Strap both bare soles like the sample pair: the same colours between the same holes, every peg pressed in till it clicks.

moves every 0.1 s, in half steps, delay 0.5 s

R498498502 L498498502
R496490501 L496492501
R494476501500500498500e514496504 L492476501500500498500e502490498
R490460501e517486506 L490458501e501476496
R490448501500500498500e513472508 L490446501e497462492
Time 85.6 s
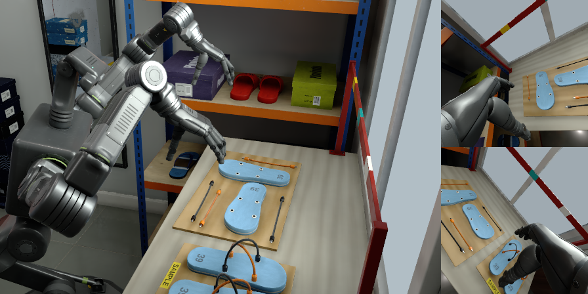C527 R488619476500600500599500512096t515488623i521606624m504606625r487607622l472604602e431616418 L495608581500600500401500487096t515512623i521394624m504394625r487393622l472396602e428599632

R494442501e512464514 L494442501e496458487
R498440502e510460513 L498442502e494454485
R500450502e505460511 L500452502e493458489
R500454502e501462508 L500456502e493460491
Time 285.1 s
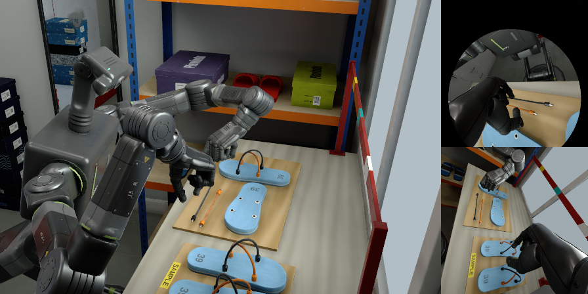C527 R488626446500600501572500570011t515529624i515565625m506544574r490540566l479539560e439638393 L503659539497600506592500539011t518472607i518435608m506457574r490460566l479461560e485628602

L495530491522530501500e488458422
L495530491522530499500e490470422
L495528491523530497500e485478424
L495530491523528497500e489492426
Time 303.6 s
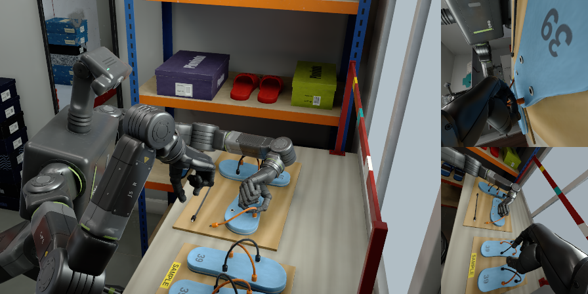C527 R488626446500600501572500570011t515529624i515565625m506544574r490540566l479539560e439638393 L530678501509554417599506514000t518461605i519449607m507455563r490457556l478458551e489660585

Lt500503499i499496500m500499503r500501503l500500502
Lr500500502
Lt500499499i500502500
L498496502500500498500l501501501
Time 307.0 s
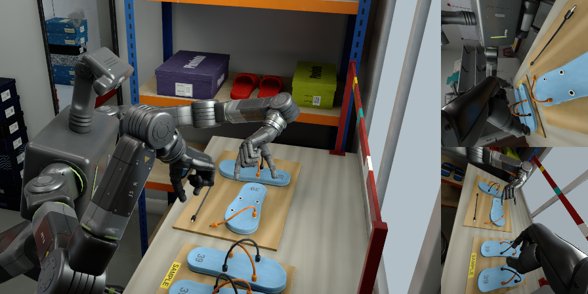C527 R488626446500600501572499570011t515529624i515565625m506544574r490540566l479539560e439638393 L529651510510570429599500514067t517509624i515397625m506457574r490460566l479461560e490638587

L481496492512486502500i500513500
L475496487516480504500i500514500
L474498485519476506500i500513500
L472498484519476506500t500499498i500513500
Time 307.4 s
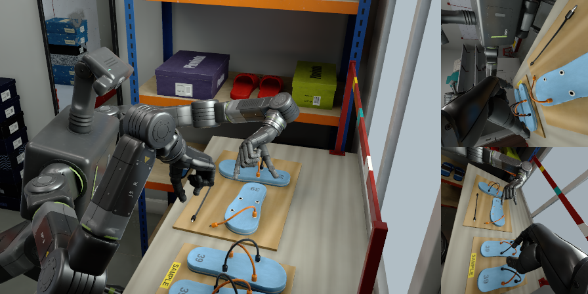C527 R488626446500600501572499570011t515529624i515565625m506544574r490540566l479539560e439638393 L528652510511571430599500515065t515508624i515398625m506457574r490460566l479461560e490638588

L470496482521474507500t500493499i500512500
L470496482521474509500t500490500i500511500
L470498482521474509500t500489500i500504500e496474498
L472498482519474510500t500489500i500504500e497472494
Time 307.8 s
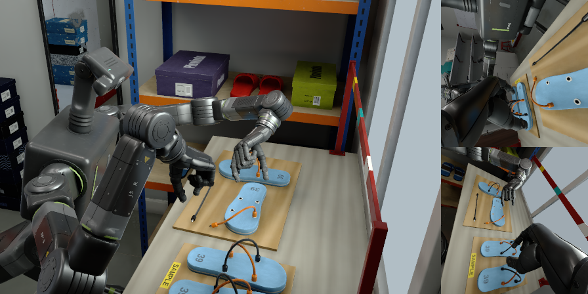C527 R488626446500600501572499570011t515529624i515565625m506544574r490540566l479539560e439638393 L525652508516577438597500526044t515495626i515417625m506456574r490460566l479461560e490637590

L472496482519474512500t500490500i500504500
L472498482519474512500t500489500
L474502483519474512500t500498499i500504499
L478506485516474514500t500494498i500508498m500500498r500500498l500500498
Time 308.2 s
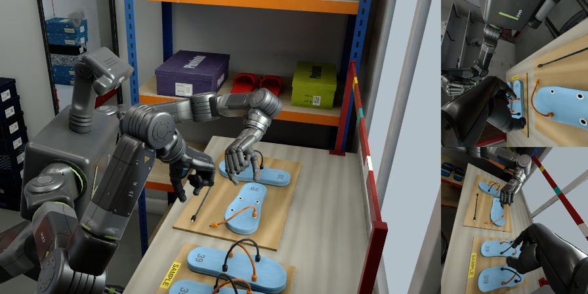C527 R488626446500600501572499570011t515529624i515565625m506544574r490540566l479539560e439638393 L520652505522587455590500544029t515488624i515431625m506457574r490460566l479461560e489634591

L481510488516474514500t500497500i499500500m500500501r500501500l500499500
L485516490516474514500t500498500i500499500m500500501r499500500l500500501
L487520490516474516500t500495499i500503499m500500499r500499498l500500499
L491524493514474518500t500501501i500498501m499500500r500499500l500501500e500496488
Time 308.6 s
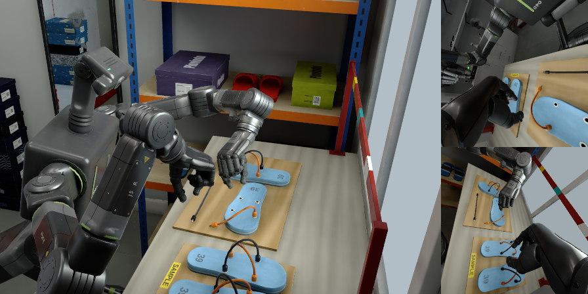C527 R488626446500600501572499570011t515529624i515565625m506544574r490540566l479539560e439638393 L514652501521594472580500560014t515475625i516435625m506457574r490460566l479461560e488628590

L493524495512474518500t500498500i500501500l501500500
L493524495512474518500t499501501i499496501m500500501
L493528495512474520500r500500501l500500501
L493528493512474520500
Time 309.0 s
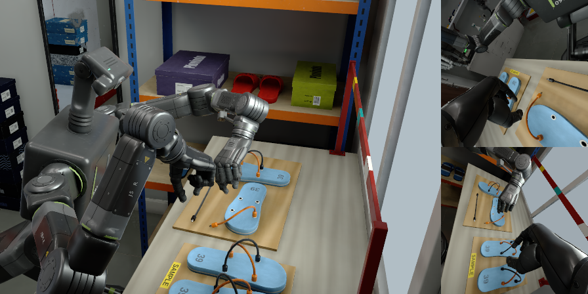C527 R488626446500600501572500570011t515529624i515565625m506544574r490540566l479539560e439638393 L511656499515598487567500574010t515472624i515437624m507457574r490460566l479461559e488626587

L493528495510474519500i500499500
L493526495510474519500
L494526497508474519500
L494524497506476519500e502508498
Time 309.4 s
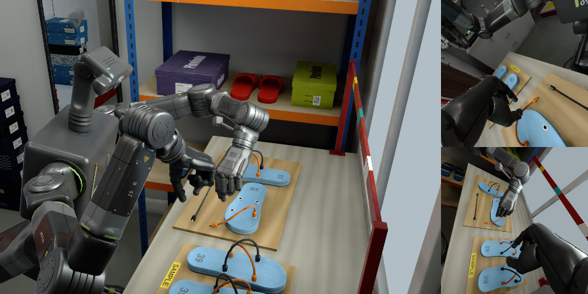C527 R488626446500600501572500570011t515529624i515565625m506544574r490540566l479539560e439638393 L509661498503600498552500585009t515471624i515437625m506457574r490459566l479461559e488626585

L494522499504480519500
L496516499504484515500
L496512499503488510500
L498506500501492504500
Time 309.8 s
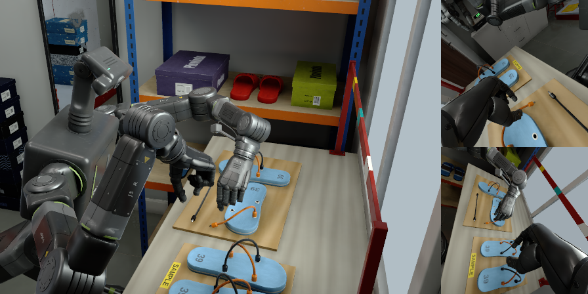C527 R488626446500600501572500570011t515529624i515565625m506544574r490540566l479539560e439638393 L507667496488599505535500594010t515471624i515435625m506456574r490460566l478461560e489628584

L498502502500496502500
hold
hold
hold
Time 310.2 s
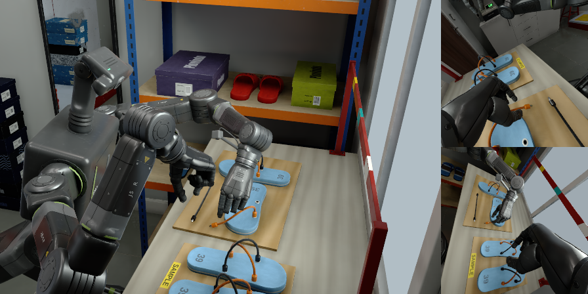C527 R488626446500600501572499570011t515529624i515565625m506544574r490540566l479539560e439638393 L506672496475597506522500598010t515471624i515435625m506456574r490460566l478461560e489630584

L494508501499504496500
L488522502499506494500
L481538504499508494500
L481544504499508494500
L485536504499506494500
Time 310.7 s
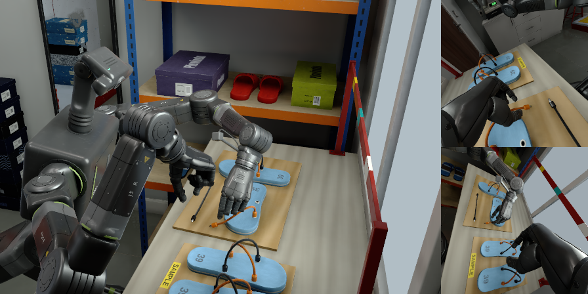C527 R488626446500600501572499570011t515529624i515565625m506544574r490540566l479539560e439638393 L506673495473596505519500598010t515471624i515435625m506456574r490460566l478461560e489631584

L490522503e502506500
hold
L498502502
hold
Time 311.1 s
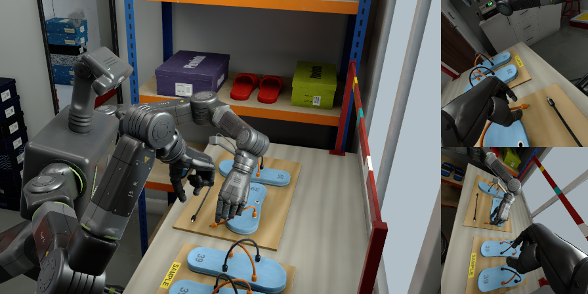C527 R488626446500600501572499570011t515529624i515565625m506544574r490540566l479539560e439638393 L504677495477597505523500597010t515471624i515435625m506456574r490460566l478461560e490633585

hold
hold
L500498502
Lt500497500i500502500
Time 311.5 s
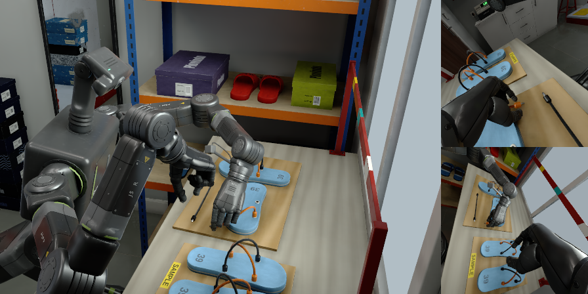C527 R488626446500600501572500570011t515529624i515565625m506544574r490540566l479539560e439638393 L502683496479598506526500597010t515471624i515435625m506456574r490460566l478461560e490635586

L500498502t500494500i500504500
hold
Lt500495500i500504500
Lt500495500i500504500
